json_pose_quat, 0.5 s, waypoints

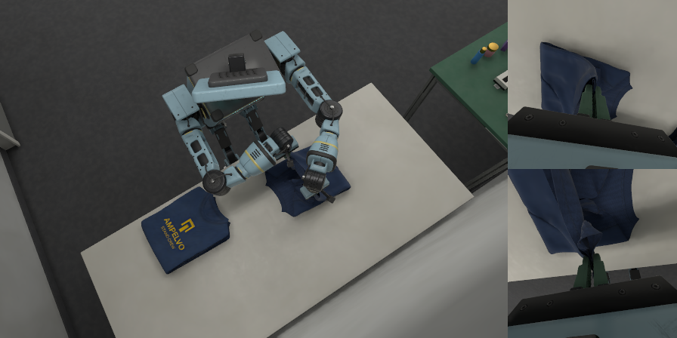R 399 47 184, -1 16 -99, -3 -99 -16, 7. L 607 54 179, -1 14 -99, 0 -99 -14, 3. Base. Camera 888 -332 1623, -33 14 -93, 52 85 -5
{"right": {"position": [0.399, 0.047, 0.184], "rotation": [0.078, -0.997, 0.013, 0.006], "gripper": 0.007}, "left": {"position": [0.607, 0.054, 0.179], "rotation": [0.068, -0.998, 0.000, 0.004], "gripper": 0.003}, "base": [0.000, 0.000, 0.000]}

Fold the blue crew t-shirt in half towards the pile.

{"right": {"position": [0.399, 0.037, 0.172], "rotation": [0.088, -0.996, 0.013, 0.006], "gripper": 0.008}, "left": {"position": [0.606, 0.043, 0.167], "rotation": [0.071, -0.997, 0.000, 0.004], "gripper": 0.001}}
